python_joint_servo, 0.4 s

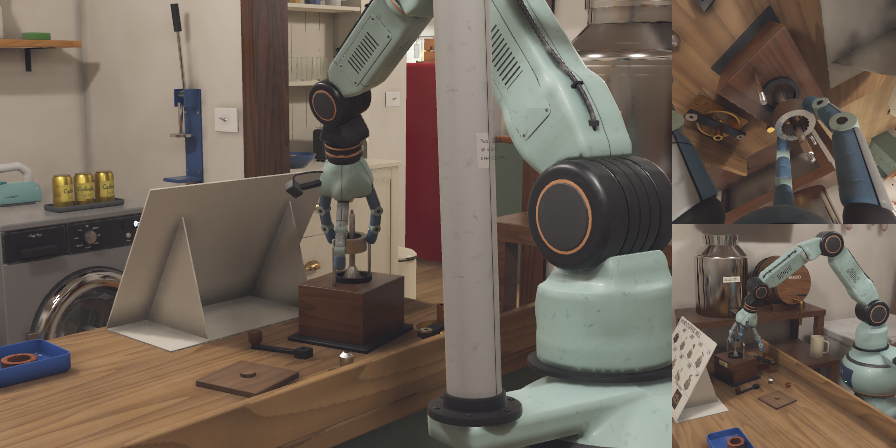R joints -5 28 95 -22 39 56, 589 -7 175, 27 -21 -94, 76 -55 34, 106, tips 0 -112 126, 31 16 153, -33 17 154. Torso joints 312. Base. Camera -766 710 457, 88 -45 -17, -46 -89 -1
arm.servo_j([-0.086, 0.493, 1.650, -0.384, 0.684, 0.981])
arm.gripper.move(0.106)
arm.move_thumb(0.000, -0.112, 0.126)
arm.move_index(0.031, 0.016, 0.153)
arm.move_middle(-0.033, 0.017, 0.154)
torso.move(0.312)
base.move(0.000, 0.000, 0.000)

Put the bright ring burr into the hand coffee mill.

arm.servo_j([-0.087, 0.535, 1.676, -0.421, 0.619, 1.026])
arm.gripper.move(0.092)
arm.move_index(0.023, 0.015, 0.152)
arm.move_middle(-0.024, 0.016, 0.153)
